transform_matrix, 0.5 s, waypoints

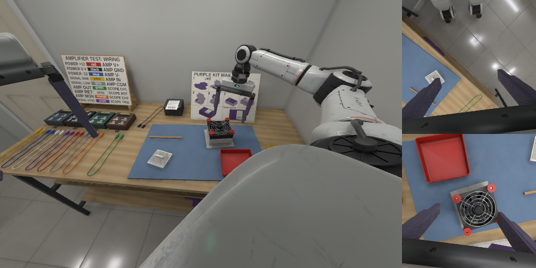R 396 -539 173, 2 15 -99, 92 39 8, 128. L 441 15 363, 0 0 -100, 0 100 0, 128. Base. Head -47 43. Camera 127 -60 550, 50 -53 -68, -73 -69 0
right matrix: -0.401 0.916 0.023 0.396 0.908 0.393 0.146 -0.539 0.124 0.079 -0.989 0.173; gripper: 0.128
left matrix: -1.000 -0.001 0.001 0.441 -0.001 1.000 0.000 0.015 -0.001 0.000 -1.000 0.363; gripper: 0.128
base: 0.000 0.000 0.000
head: -0.812 0.749

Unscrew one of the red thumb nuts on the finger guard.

right matrix: -0.364 0.931 0.004 0.430 0.931 0.364 0.035 -0.528 0.032 0.016 -0.999 0.184
left matrix: -1.000 -0.001 0.001 0.441 -0.001 1.000 -0.001 0.015 -0.001 -0.001 -1.000 0.363
